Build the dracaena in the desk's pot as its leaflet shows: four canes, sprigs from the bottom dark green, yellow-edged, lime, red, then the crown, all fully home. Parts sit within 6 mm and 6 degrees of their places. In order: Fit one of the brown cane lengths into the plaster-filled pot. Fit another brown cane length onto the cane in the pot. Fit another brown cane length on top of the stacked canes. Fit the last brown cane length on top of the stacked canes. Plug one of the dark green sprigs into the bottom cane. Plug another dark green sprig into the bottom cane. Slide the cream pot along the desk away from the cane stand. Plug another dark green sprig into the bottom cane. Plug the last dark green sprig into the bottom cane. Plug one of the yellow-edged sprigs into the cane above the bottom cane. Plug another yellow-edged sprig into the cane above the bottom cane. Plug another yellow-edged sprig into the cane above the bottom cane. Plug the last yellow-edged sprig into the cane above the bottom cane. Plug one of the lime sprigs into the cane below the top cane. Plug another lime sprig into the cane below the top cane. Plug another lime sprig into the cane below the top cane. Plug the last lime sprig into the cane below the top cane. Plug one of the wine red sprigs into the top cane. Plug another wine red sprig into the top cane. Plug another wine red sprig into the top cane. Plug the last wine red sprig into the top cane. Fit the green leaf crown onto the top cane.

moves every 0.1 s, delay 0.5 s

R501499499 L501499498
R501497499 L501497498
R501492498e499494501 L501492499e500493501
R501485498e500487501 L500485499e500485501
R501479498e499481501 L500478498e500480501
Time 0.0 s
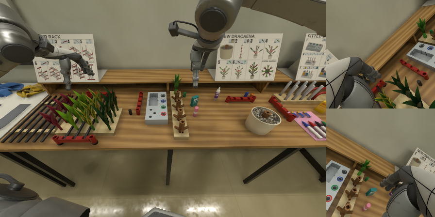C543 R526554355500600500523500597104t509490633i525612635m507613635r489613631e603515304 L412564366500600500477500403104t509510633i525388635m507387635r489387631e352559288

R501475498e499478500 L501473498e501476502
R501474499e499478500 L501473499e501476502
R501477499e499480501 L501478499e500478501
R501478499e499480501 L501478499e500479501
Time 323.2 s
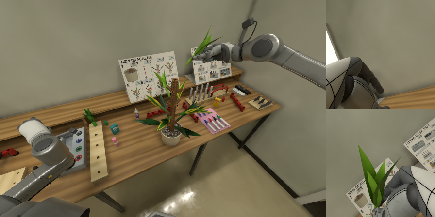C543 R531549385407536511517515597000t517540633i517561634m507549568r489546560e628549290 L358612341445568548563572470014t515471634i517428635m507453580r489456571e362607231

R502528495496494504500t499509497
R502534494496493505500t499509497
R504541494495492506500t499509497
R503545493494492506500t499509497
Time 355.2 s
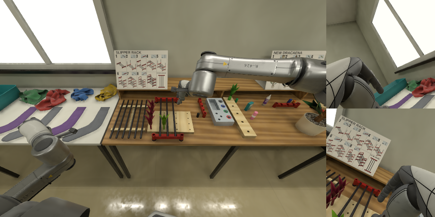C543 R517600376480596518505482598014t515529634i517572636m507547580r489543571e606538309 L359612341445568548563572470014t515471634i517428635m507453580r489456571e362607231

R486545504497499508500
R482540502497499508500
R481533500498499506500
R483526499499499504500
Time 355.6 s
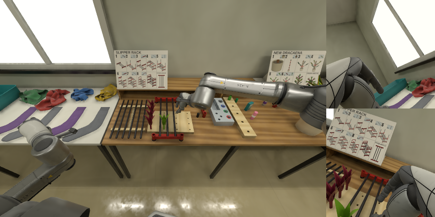C543 R518622380467594511505491599014t515529634i517572636m507547580r489543571e607554308 L359612341445568548563572470014t515471634i517428635m507453580r489456571e362607231

R487518499499500503500
R492510499499500502500
R497504499
R499500499500500501500
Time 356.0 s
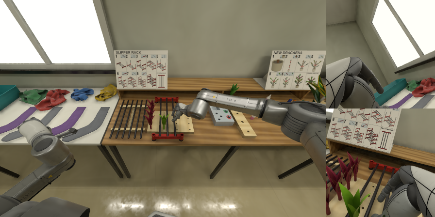C543 R512642382456590504504498600014t515529634i517572636m507547580r489543571e602569309 L359612341445568548563572470014t515471634i517428635m507453580r489456571e362607231

hold
R501499499
R501500499i500498500
R499504498
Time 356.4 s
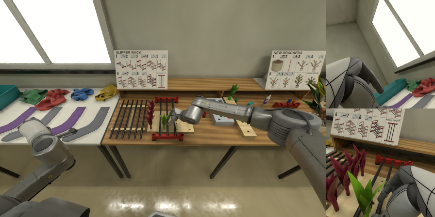C543 R506650383452588501503500600014t515529634i517572636m507547580r489543571e597575310 L359612341445568548563572470014t515471634i517428635m507453580r489456571e362607231

R496508498501500500500t500504500i500495499m500500499r500500499
R495512499t500500501i500499500m500499500r499500500
R494513499t500502500i499498500r499500500
R493514499t500503499i500497499r500500499
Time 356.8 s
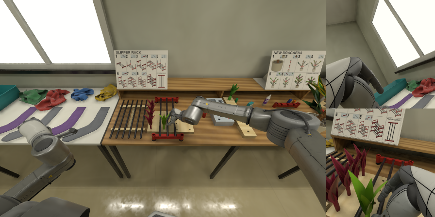C543 R506651383451587501503500600014t515529634i517572636m507547580r489543571e596576310 L359612341445568548563572470014t515471634i517428635m507453580r489456571e362607231

R493513499t500501500i499499500m500501500r501500500
R494511499t500502500i500498500m500501500
R495509499t500506499i501494499m500501498r500500499
R497505499t500500501i500501500m500500501r500500501
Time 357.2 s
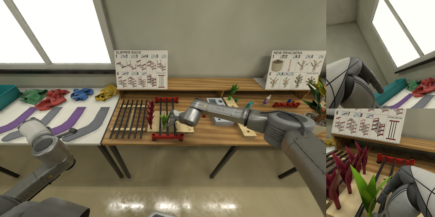C543 R504654383452587502503500600011t515531634i517569635m507547579r489543571e595579310 L359612341445568548563572470014t515471634i517428635m507453580r489456571e362607231

Rt500498500m500500501
Rt499497501i499504501r500500501
R501499498
Rt500502500i500499500
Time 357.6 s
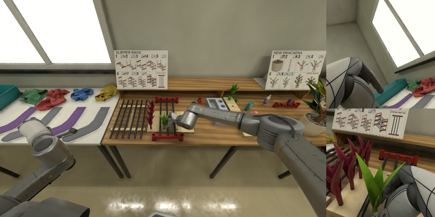C543 R501660383452587502503500600009t516532634i516568635m507547580r490543571e591583310 L359612341445568548563572470014t515471634i517428635m507453580r489456571e362607231

Rt501505500i501495500
Rt501506500
Rt501505500i501495500
Rt501505500i500495500
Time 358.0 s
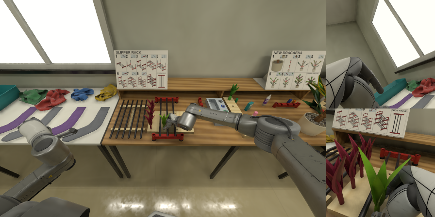C543 R500662383452587502503499600009t516533634i516568636m507547580r489543572e589584310 L359612341445568548563572470014t515471634i517428635m507453580r489456571e362607231

Rt500502499i500498499
Rt500506498i500494498m500500498r500500498
Rt501510496i502490496m500500496r500500497
R500498499t501510497r500500497
R500494499t501510497i502490497m500500497r500500497
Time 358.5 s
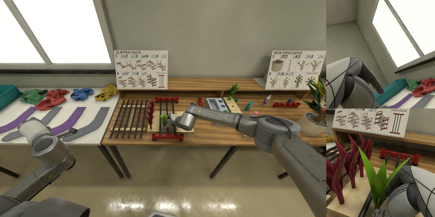C543 R500662383452587502503499600002t516538635i517564636m507547580r489543572e590584310 L359612341445568548563572470014t515471634i517428635m507453580r489456571e362607231

R500489499t500510497m500500497r500500497
R501485499t501510497m500500497r500500497
R501484498t500510497m500500497r500500497
R501483498501499501500t500511496i501490496m500500497r500501497
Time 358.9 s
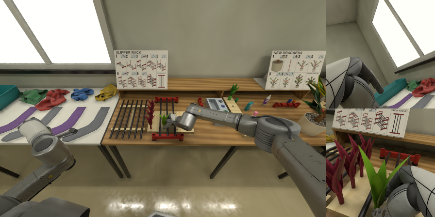C543 R500662383452587502503499600000t517539634i517562635m507548578r489543570e590584310 L359612341445568548563572470014t515471634i517428635m507453580r489456571e362607231

R502481498t500510496m500500497r500501497
R503475497502498502500t500510497m500500497r500501497
R505469496504498502500t501510497m500500497r500501498
R508460494506497503500t501510497m500500497
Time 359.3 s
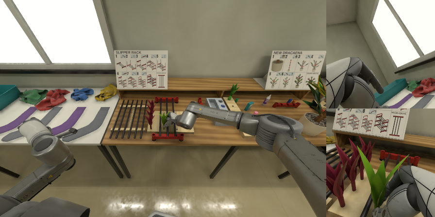C543 R500658383452587502503499600000t517540634i518562635m507548574r489544566e591582310 L359612341445568548563572470014t515471634i517428635m507453580r489456571e362607231

R511453492508497503500t501511497m500501498r500502499
R514449489509497503500t500510497
R516448488509497503500t500510497
R518448488509496503500t500510497
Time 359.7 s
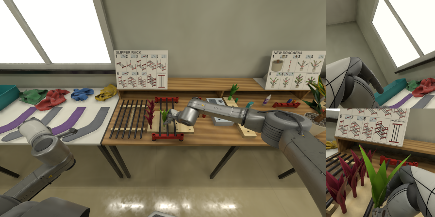C543 R501650382450587503501498600000t517540634i517561635m507548571r489545562e594577310 L359612341445568548563572470014t515471634i517428635m507453580r489456571e362607231

R519448488509496504500t500510497
R520448489509495504500t500510497
R520448489509494504500t500510497
R519449488508494505500t500510497
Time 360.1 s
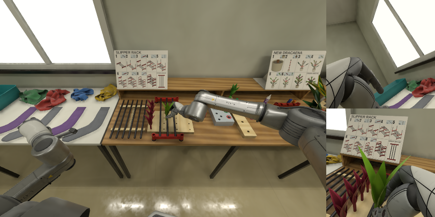C543 R505631380447584511498486599000t517540634i517561635m507549568r489547560e605570307 L359612341445568548563572470014t515471634i517428635m507453580r489456571e362607231

R519449488508493505500t500510497e522463481
R519451487508493504500t500510497e519457480
R518453486507494504500t500510497e517459479
R516460485505495504500t500510497
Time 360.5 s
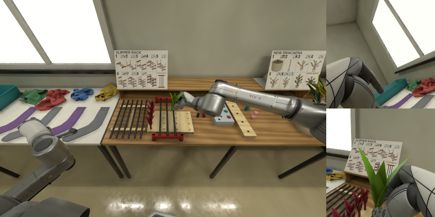C543 R513608376442579519493472596000t517540634i517561635m507549568r489547560e618561299 L359612341445568548563572470014t515471634i517428635m507453580r489456571e362607231

R514468487504496503500t500510497
R510479490503497502500t500510497
R506485493502498501500t500510497
R503493495t500510497
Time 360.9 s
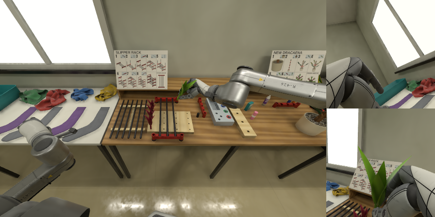C543 R520586371436573523487460591000t517540634i517561635m507549568r489547560e628545291 L358611341445568548563572470014t515471634i517428635m507453580r489456571e362607231

Rt500510496
Rt500510496
Rt500510497
Rt500510497
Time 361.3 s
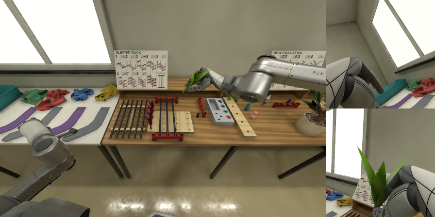C543 R526573366432569524483453587000t517540634i517561635m507549568r489547560e633534283 L358612341445568548563572470014t515471634i517428635m507453580r489456571e362608231

Rt500510497
Rt500511497
Rt500511497
Rt500511497
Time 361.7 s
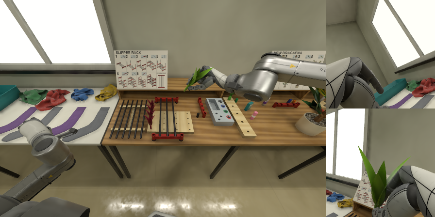C543 R526571365431569524483452586000t517540634i517561635m507549568r489547560e633532281 L358612341445568548563572470014t515471634i517428635m507453580r489456571e362608231

Rt500510496
Rt500510496
Rt500510496
Rt500510497 B501498499
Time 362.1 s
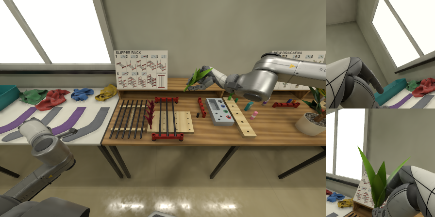C543 R526571365431569524483453586000t517540634i517561635m507549568r489547560e633532281 L358612341445568548563572470014t515471634i517428635m507453580r489456571e362607231

Rt499510497 B504494496
Rt499510497 B509487493
R503500499t499510497 B514480489
Rt499510497 B518472485
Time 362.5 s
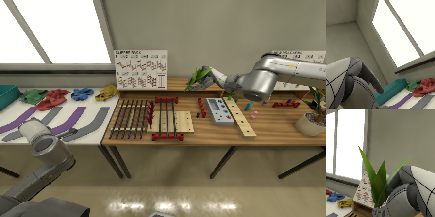C543 R526571365431569524483453586000t517540634i517561635m507549568r489547560e633532281 L358612341445568548563572470014t515471634i517428635m507453580r489456571e362607231

Rt499511497 B522466481
Rt499511497 B525461478
Rt499510497 B529456475
Rt499510496 B531451473
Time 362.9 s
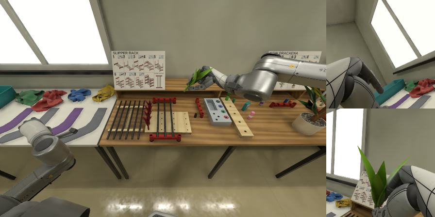C543 R527571365432569524483453586000t517540634i517561635m507549568r489547560e633532282 L359612341445569548563572470014t515471634i517428635m507453580r489456571e362608231

Rt499510496 B534447471
Rt499510496 B536444469
Rt499510497 B537441467
Rt499510497 B537440466
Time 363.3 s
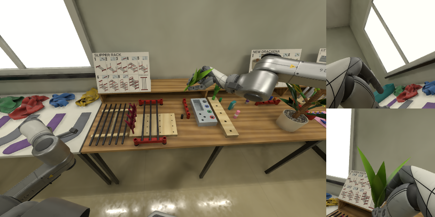C543 R527571365431569524483453586000t517540634i517561635m507549568r489547560e631532282 L359612341445568548563572470014t515471634i517428635m507453580r489456571e360608229

Rt499510497 B538440466
Rt499511497 B538440467
Rt499511497 B537441468
Rt499511497 B536444469
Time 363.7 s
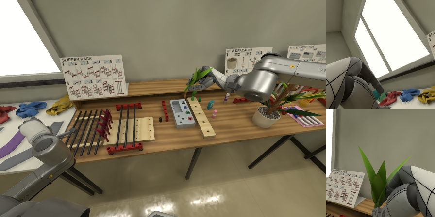C543 R527571365431569524483453586000t517540634i517561635m507549568r489547560e629532282 L359612341445568548563572470014t515471634i517428635m507453580r489456571e359608228

Rt499510496 B534447470
R499499498501500500500t499510496 B531450472
Rt499510496 B528455475
Rt499510497 B526461478
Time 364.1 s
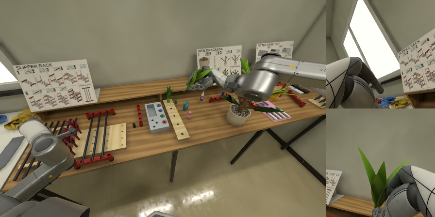C543 R526571365431569524483453586000t517540634i517561635m507549568r489547560e629532282 L358612341445568548563572470014t515471634i517428635m507453580r489456571e358607228

Rt499510497 B522467481
Rt499510497 B518473485
Rt499511497 B514479488
Rt499511497 B509486492
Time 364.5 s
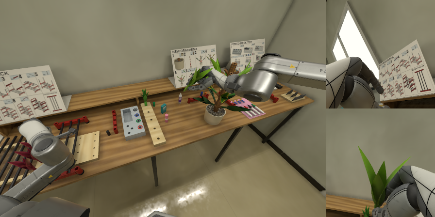C543 R526571365431568524483452586000t517540634i517561635m507549568r489547560e630532281 L358612341445568548563572470014t515471634i517428635m507453580r489456571e359607228

Rt499511496 B504493496
Rt499510496
Rt499510496
Rt499510497
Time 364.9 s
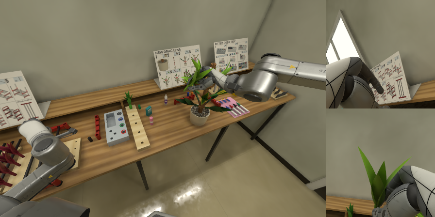C543 R526571365431568524483452586000t517540634i517561635m507549568r489547560e631533281 L358611341445568548563572470014t515471634i517428635m507453580r489456571e360607230

Rt499510497
Rt499510497
Rt498511497
Rt498511497
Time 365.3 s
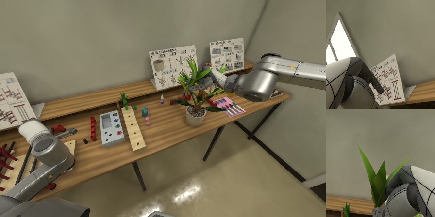C543 R526571365431568524483452586000t517540634i517561635m507549568r489547560e633533281 L358612341445568548563572470014t515471634i517428635m507453580r489456571e362607231

Rt498511496
Rt498510496
Rt498510496
R503499502t498510497
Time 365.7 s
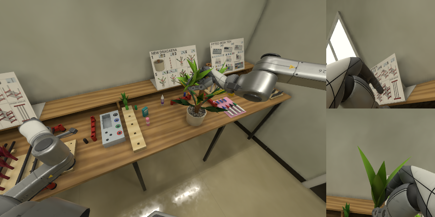C543 R526571365431568524483452586000t517540634i517561635m507549568r489547560e633533281 L358612341445568548563572470014t515471634i517428635m507453580r489456571e362608231

R507499507501501501500t498511497
R514500514502502502500t498511497
R521501520503503503500t498511496
R530500524504504504500t498511496
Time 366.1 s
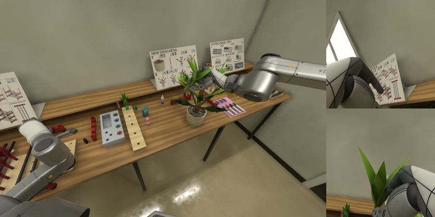C543 R526571365431568524483452586000t517540634i517561635m507549568r489547560e633533281 L358612341445568548563572470014t515471634i517428635m507453580r489456571e362608231

R540503526505504504500t498510496
R546507525506505505500t498510497
R548512522507505505500t498510497
R548518518507505505500t498511497
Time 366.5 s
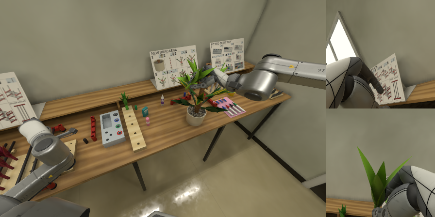C543 R530571370430567527485450585000t517540634i517561635m507549568r489547560e633532281 L358612341445568548563572470014t515471634i517428635m507453580r489456571e362607231

R545523514507505506500t498511496
R536524510508505505500t498511496
R527521507508504504500t498511496
R516515504506503504500t498510496
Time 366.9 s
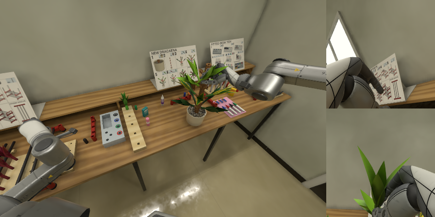C543 R547573381428560536494443582000t517540634i517561635m507549568r489547560e635532279 L358612341445568548563572470014t515471634i517428635m507453580r489456571e362607231

R507508502505503503500t498510497
R501503501503502502500t498510497
R500501499t498511497
R500499499t498511496
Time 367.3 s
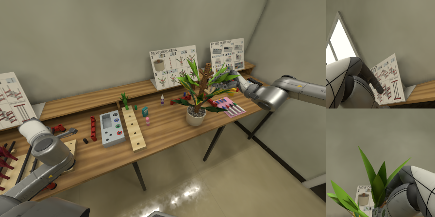C543 R564583388427550547503434575000t517540634i517561635m507549568r489547560e638545276 L358612341445568548563572470014t515471634i517428635m507453580r489456571e362607231

Rt498511496
Rt498511496
Rt498510496
R499499499t498510497
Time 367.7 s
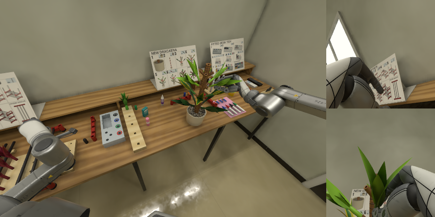C543 R567586389427545552508430571000t517540634i517561635m507549568r489547560e639554275 L358612341445568548563572470014t515471634i517428635m507453580r489456571e362607231

R498501499t498510497
R497503500501501500500t498511497
R497503501t498511496
R497504502t497511496
R497503503t497511496
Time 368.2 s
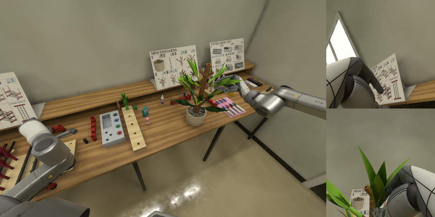C543 R567586389427544552508430571000t517540634i517561635m507549568r489547560e639554275 L358612341445568548563572470014t515471634i517428635m507453580r489456571e362607231

R497504503t497510496
R497504504t497510496
R497505505t497511496
R497505506t497511497
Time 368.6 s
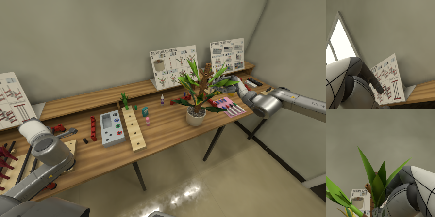C543 R566587390427544553509430571000t517540634i517561635m507549568r489547560e638557275 L358612341445568548563572470014t515471634i517428635m507453580r489456571e362607231

R498504504t497511497
R499502502t497511497
Rt497511496
Rt497511496
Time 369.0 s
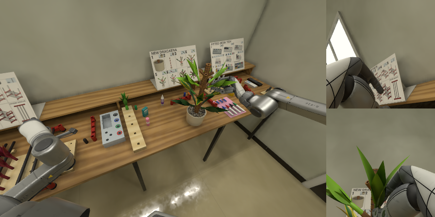C543 R565590392427544553509430571000t517540633i517561635m507549568r489547560e637559277 L358612341445568548563572470014t515471634i517428635m507453580r489456571e362607231

Rt497511496
Rt497510496
Rt498507498i501494498
Rt499502500i500499500
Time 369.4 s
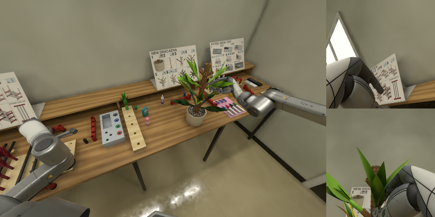C543 R564591394427544553509430571000t517540634i517561635m507549568r489547560e635560280 L358612341445568548563572470014t515471634i517428635m507453580r489456571e362607231

Rt500499500i500501500
hold
Ri500501500
Rt500499500i500501500
Rt499497500i499504500
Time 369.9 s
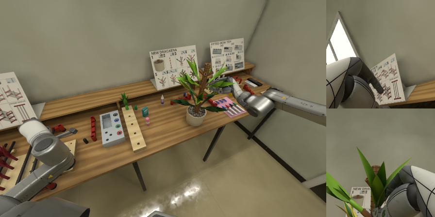C543 R564591394427544553509430571000t517540634i517561635m507549568r489547560e635560280 L358612341445568548563572470014t515471634i517428635m507453580r489456571e362607231

Rt499491500i499509500m500498503r500498504
Rm500499504r500499506
Rt499495500m500499508r500499506
Rm500501505r500499506
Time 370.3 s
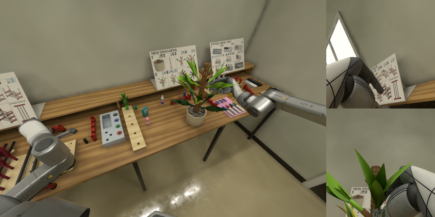C543 R564591394427544553509430571002t516538634i517563635m507549568r489547560e635560280 L358612341445568548563572470014t515471634i517428635m507453580r489456571e362607231

Rm500500503
R502498498m500500502r500499504
R506497496m499500502r500499502
R510496494m499500502
